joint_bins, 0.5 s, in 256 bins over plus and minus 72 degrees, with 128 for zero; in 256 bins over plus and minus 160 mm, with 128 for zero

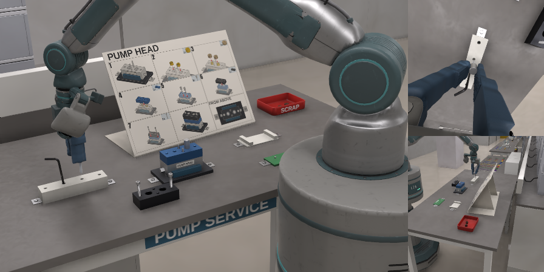R joints -50 53 79 0 47 -51, 451 509 94, 1 1 -100, -98 -20 -1, 13. Torso joints 253. Base. Camera -852 577 675, 88 -26 -39, -29 -95 -3

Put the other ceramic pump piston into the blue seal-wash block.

134 108 145 128 131 122 21 128 128 128 128
